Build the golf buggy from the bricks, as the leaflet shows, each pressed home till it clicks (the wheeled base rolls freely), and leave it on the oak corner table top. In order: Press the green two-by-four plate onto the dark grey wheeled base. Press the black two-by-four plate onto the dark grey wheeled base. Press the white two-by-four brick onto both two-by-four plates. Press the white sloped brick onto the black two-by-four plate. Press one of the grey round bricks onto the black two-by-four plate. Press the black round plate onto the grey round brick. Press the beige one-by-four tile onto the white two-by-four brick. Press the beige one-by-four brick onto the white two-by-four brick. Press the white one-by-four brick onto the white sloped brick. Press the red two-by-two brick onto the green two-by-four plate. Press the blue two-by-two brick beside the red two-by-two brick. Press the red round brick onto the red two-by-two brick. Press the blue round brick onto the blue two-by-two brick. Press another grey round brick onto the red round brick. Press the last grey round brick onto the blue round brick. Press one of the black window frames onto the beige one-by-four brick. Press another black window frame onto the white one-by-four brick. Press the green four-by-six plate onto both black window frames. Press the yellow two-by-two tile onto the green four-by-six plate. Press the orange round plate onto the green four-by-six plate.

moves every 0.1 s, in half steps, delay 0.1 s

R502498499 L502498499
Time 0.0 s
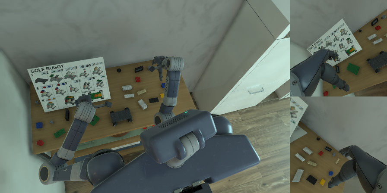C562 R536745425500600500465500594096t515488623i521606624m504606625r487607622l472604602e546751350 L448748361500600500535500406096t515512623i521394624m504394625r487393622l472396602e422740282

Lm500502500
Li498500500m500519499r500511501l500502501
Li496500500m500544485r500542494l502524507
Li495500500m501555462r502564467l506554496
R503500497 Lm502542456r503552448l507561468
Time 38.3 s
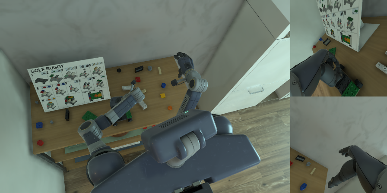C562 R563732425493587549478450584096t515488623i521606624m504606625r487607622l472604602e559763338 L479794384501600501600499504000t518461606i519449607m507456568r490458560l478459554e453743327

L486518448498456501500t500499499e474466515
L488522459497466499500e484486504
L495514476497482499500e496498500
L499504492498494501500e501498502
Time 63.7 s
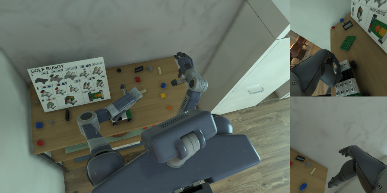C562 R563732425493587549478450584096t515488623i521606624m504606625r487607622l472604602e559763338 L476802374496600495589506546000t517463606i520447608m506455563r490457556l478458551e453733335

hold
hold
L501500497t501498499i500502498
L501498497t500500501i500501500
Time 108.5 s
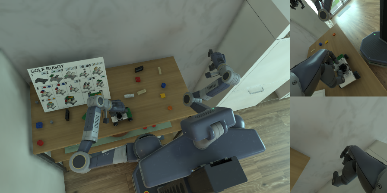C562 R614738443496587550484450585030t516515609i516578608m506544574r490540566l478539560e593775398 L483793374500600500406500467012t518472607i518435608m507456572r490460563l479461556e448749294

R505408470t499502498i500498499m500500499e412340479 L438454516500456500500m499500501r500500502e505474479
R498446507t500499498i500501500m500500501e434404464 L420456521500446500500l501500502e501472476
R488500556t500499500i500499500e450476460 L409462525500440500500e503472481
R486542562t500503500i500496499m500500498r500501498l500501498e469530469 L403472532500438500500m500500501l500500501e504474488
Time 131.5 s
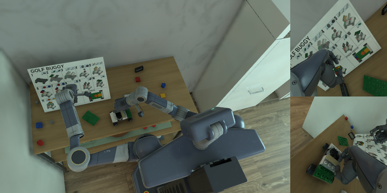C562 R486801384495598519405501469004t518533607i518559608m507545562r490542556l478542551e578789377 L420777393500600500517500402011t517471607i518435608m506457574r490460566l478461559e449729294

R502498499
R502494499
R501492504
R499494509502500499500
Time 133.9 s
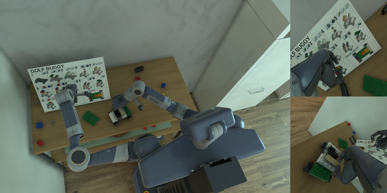C562 R482801388491598517412500453004t518533607i518559608m507545562r490542556l478542551e575784379 L420777393500600500517500402011t517471607i518435608m506457574r490460566l478461559e449729294

R501504497
R502504499
hold
R504504499
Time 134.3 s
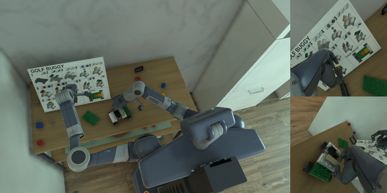C562 R482801388490598517412499453004t518533607i518559608m507545562r490542556l478542551e575784379 L420777393500600500517500402011t517471607i518435608m506457574r490460566l478461559e449729294

hold
hold
R504498499
R503494501
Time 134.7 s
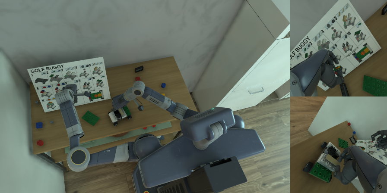C562 R482801388491598517412500453004t517533607i518559608m507545562r490542556l478542551e575784379 L420777393500600500517500402011t517471607i518435608m506457574r490460566l478461559e449729294

R498492507503504501500
R498492512506506504500
R498496507
hold
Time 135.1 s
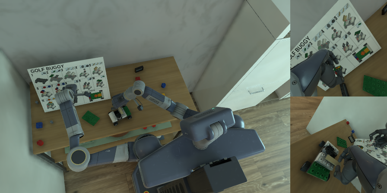C562 R481800390490598519410499456004t517533607i518559608m507545562r490542556l478542551e575784379 L420777393500600500517500402011t517471607i518435608m506457574r490460566l478461559e449729294

R499502498
R499502498
R502504499
R504504499
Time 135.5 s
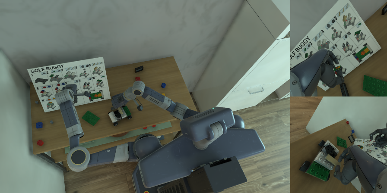C562 R481801390490598519410499455004t517533607i518559608m507545562r490542556l478542551e575784379 L420777393500600500517500402011t517471607i518435608m506457574r490460566l478461559e449729294

R502504499
hold
hold
hold
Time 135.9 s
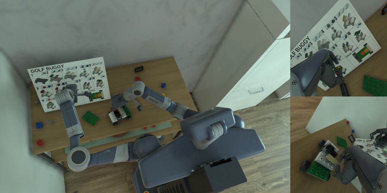C562 R481801390490598519410499455004t518533607i518559608m507545562r490542556l478542551e575784379 L420777393500600500517500402011t517471607i518435608m506457574r490460566l478461559e449729294

hold
R504496499
R503492497
R507492491504498500500
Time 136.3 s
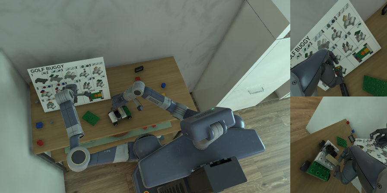C562 R481801390490598519410499456004t518533607i518559608m507545562r490542556l478542551e575784379 L420777393500600500517500402011t517471607i518435608m506457574r490460566l478461559e449729294

R512494482507498502500
R515496479507498502500
R513496480507496502500
R508500488
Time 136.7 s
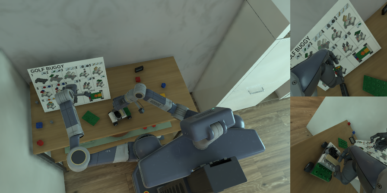C562 R483800387488596524411501454004t518533607i518559608m507545562r490542556l478542551e577786378 L420777393500600500517500402011t517471607i518435608m506457574r490460566l478461559e449729294

R502502495
R499502498
R499502498
R501504497
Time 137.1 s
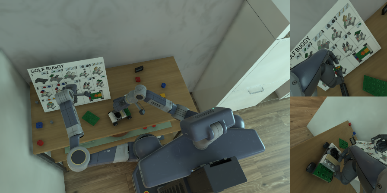C562 R483801386488596525412501453004t518533607i518559608m507545562r490542556l478542551e577787378 L420777393500600500517500402011t517471607i518435608m506457574r490460566l478461559e449729294

R501504497
hold
R504502499
hold
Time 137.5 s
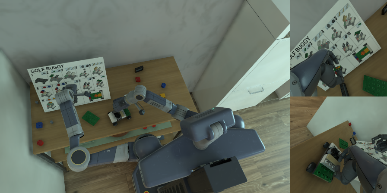C562 R483801386488596525412501453004t518533607i518559608m507545562r490542556l478542551e577787378 L420777393500600500517500402011t517471607i518435608m506457574r490460566l478461559e449729294

hold
hold
hold
R502498499
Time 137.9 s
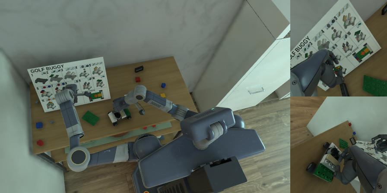C562 R483801386488596525412501453004t518533607i518559608m507545562r490542556l478542551e577787378 L420777393500600500517500402011t517471607i518435608m506457574r490460566l478461559e449729294

R502494499t502512494r499501500
R501494497502500499500
R499496498501500497500
R499500498
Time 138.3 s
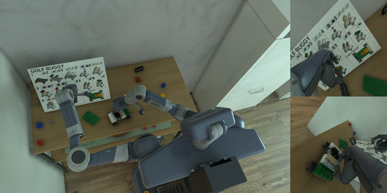C562 R483800386489596525412502453004t519533607i518558608m507545562r490543556l478542551e576786378 L420777393500600500517500402011t517471607i518435608m506457574r490460566l478461559e449729294

R501502497
R501504497
R502504499
R504506499
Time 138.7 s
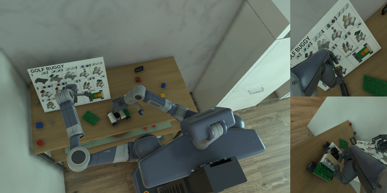C562 R482801385489596525412502453004t519532607i518558608m507545562r489543556l478542551e576786378 L420777393500600500517500402011t517471607i518435608m506457574r490460566l478461559e449729294

hold
hold
R504500499
R502496499
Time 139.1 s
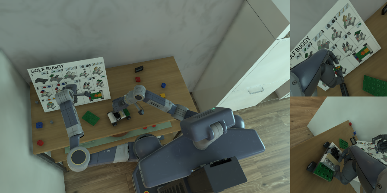C562 R482801385489596525412502453004t519532607i518558608m507545562r489543556l478542551e576786378 L420777393500600500517500402011t517471607i518435608m506457574r490460566l478461559e449729294

R499494498502494495500
R499494496503488490500t500513493
R499496496501490491500
R499500498
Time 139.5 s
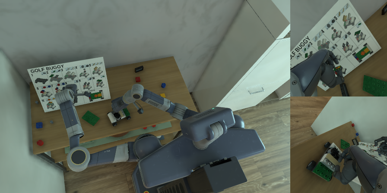C562 R482800385493596525415508448004t519532607i518558608m507545562r489543556l478542551e573783378 L420777393500600500517500402011t517471607i518435608m506457574r490460566l478461559e449729294

R499502498
hold
R502504499
R502504499
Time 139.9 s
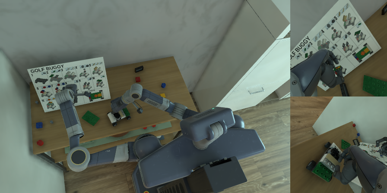C562 R481801385494597525415508448004t519532607i518558608m507545562r489543556l478542551e573782378 L420777393500600500517500402011t517471607i518435608m506457574r490460566l478461559e449729294

hold
R504502499
hold
hold
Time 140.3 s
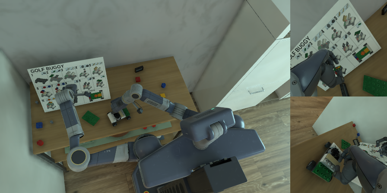C562 R481801385493597525415508448004t519532607i518558608m507545562r489543556l478542551e573783378 L420777393500600500517500402011t517471607i518435608m506457574r490460566l478461559e449729294

hold
R501498497
R501494497
R501494497503502497500
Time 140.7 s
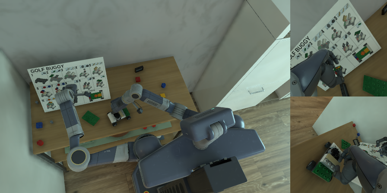C562 R481801385494597525415508448004t519532607i518558608m507545562r489543556l478542551e573782378 L420777393500600500517500402011t517471607i518435608m506457574r490460566l478461559e449729294

R501496497505504491500
R501500497
hold
R503504501502500499500
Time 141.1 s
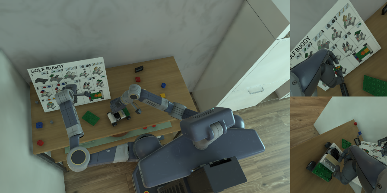C562 R481801385498596527415513450004t519532607i518558608m507545562r489543556l478542551e572781378 L420777393500600500517500402011t517471607i518435608m506457574r490460566l478461559e449729294

R502504499
R502502499
Rt499513492
hold
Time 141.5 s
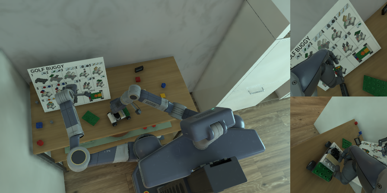C562 R481801385498596528415513450004t519532607i518558608m507545562r489543556l478542551e572781378 L420777393500600500517500402011t517471607i518435608m506457574r490460566l478461559e449729294

hold
R504506499
R502510499
R502512499
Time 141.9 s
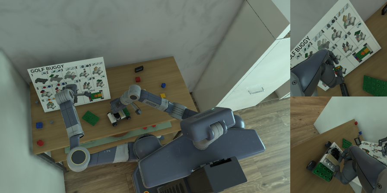C562 R481802385498596528415513450004t518532607i518558608m507545562r489543556l478542551e572781378 L420777393500600500517500402011t517471607i518435608m506457574r490460566l478461559e449729294

R504512499
R504516499
R504518499
R504518500499500498500
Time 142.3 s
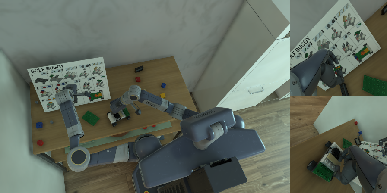C562 R481802385497596528415512450004t518533607i518559608m507545562r489543556l478542551e572781378 L420777393500600500517500402011t517471607i518435608m506457574r490460566l478461559e449729294

hold
R504512500
R504508500
hold
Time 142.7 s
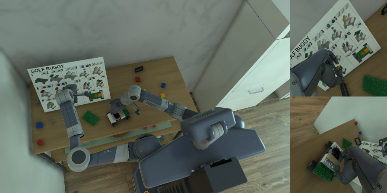C562 R481802385498596528415513450004t518533606i518559608m507545562r489543556l478542551e572781378 L420777393500600500517500402011t517471607i518435608m506457574r490460566l478461559e449729294

hold
hold
R504504500t499507497i501493497
R504500500t500501500i500499500
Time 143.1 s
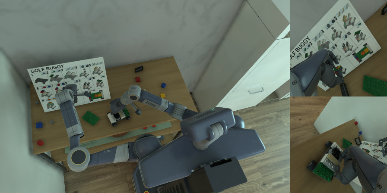C562 R481802385498596528415513450004t518533606i518559608m507545562r489543556l478542551e572781378 L420777393500600500517500402011t517471607i518435608m506457574r490460566l478461559e449729294

R502498499t500499500i500501500
Rt500497501i500502500
R502496499
R504494499t500499500
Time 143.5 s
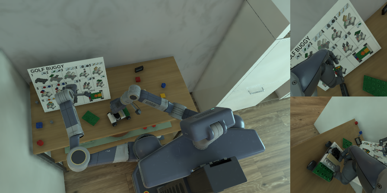C562 R481802385498596528415513450007t518530607i518561608m507545562r489543556l478542551e572781378 L420777393500600500517500402011t517471607i518435608m506457574r490460566l478461559e449729294

R504488499t500501499i500502500m500499505r500500503l500499501
R502486499m500499506r500498506l501498505
Rm500500506r500499504l500498504
Rm500500506r500498505l501499506
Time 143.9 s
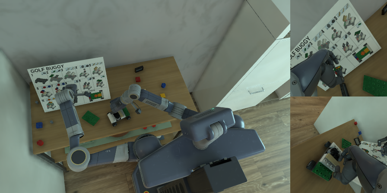C562 R481800385498596528415513450007t518531606i518562608m507544568r490542561l478540554e571780378 L420777393500600500517500402011t517471607i518435608m506457574r490460566l478461559e449729294

Rm500500505r500499504
Rm500499504r501498503l501499504
R503498497498504501500t500504500i500496500m500499503r500499503
R504498494493522503500t500505500i500495500r500500502
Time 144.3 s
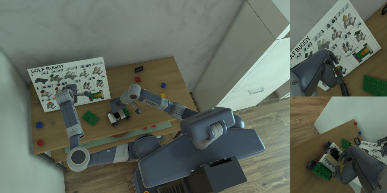C562 R481800385498596528414513450007t518531606i518563608m507544573r490540564l479539559e571780378 L420777393500600500517500402011t517471607i518435608m506457574r490460566l478461559e449729294

R505498491487542505500i500495500
R505498490483552507500i501495500
R505498490481554507500i501495500
R505498490483552507500t500501500i501495500
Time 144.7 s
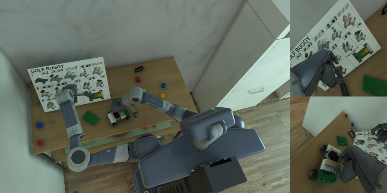C562 R482800383502599515401504484000t518536606i519555608m507543575r490540566l479539559e573785375 L420777393500600500517500402011t517471607i518435608m506457574r490460566l478461559e449729294

R505500490483552507500t499502500i500496500
R506500489483552507500t500503500
R507500491485548506500t500504500
R503502492491530504500t500504500
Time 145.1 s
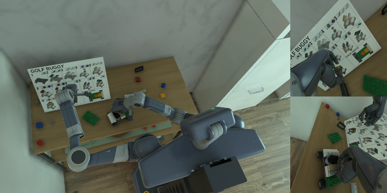C562 R483800380500600502403500522000t518539607i519552608m507543575r490540566l479539559e574790371 L420777393500600500517500402011t517471607i518435608m506457574r490460566l478461559e449729294

R503504497t500502499
R502508499t500503498i501496498m500501499r500500499
R502510499t501502498m500500497r500500497l500501498
R504514499t501505497i501493496
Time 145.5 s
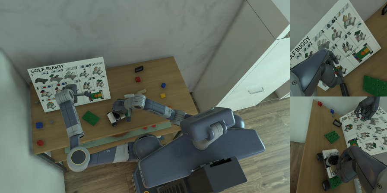C562 R482801380499600500404499527000t517540606i519552608m507544573r490540565l479539559e575790371 L420777393500600500517500402011t517471607i518435608m506457574r490460566l478461559e449729294

R504518499499500498500t502510495i502490494m500500497r500500497l501500497
R504520499t502511494i503489493m500500497r500500497l501501498
R504522499m500500497l501501498
R504522500m500500497r500500497l501501498
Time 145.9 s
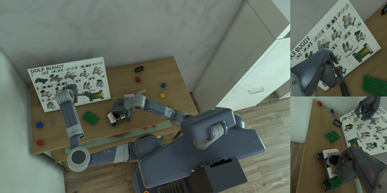C562 R482802380499600500404499527000t518541604i519551607m507543570r490540562l479540556e575791370 L420777393500600500517500402011t517471607i518435608m506457574r490460566l478461559e449729294

Rm500500497l500500498
R504514500m500500497r500501497l500500498
R504508500m500500497l500500498
R504502499i502490494m500500497r500501497l500501498
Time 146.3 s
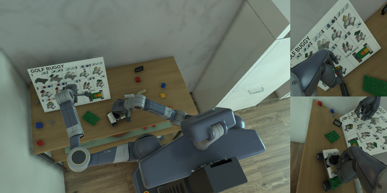C562 R482802380499600500404499527000t518541604i519551607m507544566r490541559l479540553e575791370 L420777393500600500517500402011t517471607i518435608m506457574r490460566l478461559e449729294

R504498499r500501498l500501498
R504496499m500501498
R504496499t501508496i502491495r500501499l500501499
Rt501509495i502490494r500501499
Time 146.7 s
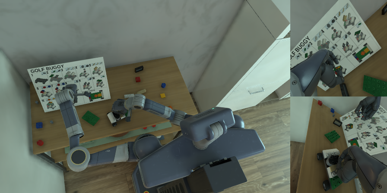C562 R483802380500600500404500527000t517541605i519551607m507544563r490542557l478541551e575790371 L420777393500600500517500402011t517471607i518435608m506457574r490460566l478461559e449729294

Rt501510494i502489493
Rt502510494r499501499
hold
hold
R502502499t501509496i501491495m500501499r500501499l500500499
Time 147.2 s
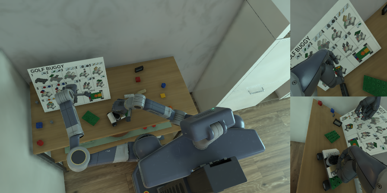C562 R483802380500600500404500527000t518541605i520550607m507545563r490543556l478542551e575790371 L420777393500600500517500402011t517471607i518435608m506457574r490460566l478461559e449729294

R502506499t500503498i500496497m500501497r500501498l500501498
R504510499t500500499i500499499m500501499r500501499l500500499
R504514499t501504498i501496497m500499502r500499502l501499502
R504516499t502509496i502492495r500499503
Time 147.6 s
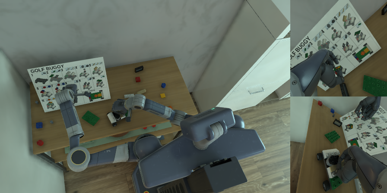C562 R483802380499600500404499527000t517540604i520551606m507546561r490544554l478543550e575791370 L420777393500600500517500402011t517471607i518435608m506457574r490460566l478461559e449729294

R504520499t502510496i502490495r500499502
R504524499t501511496
R504528500m500501499r500501499l500500499
hold
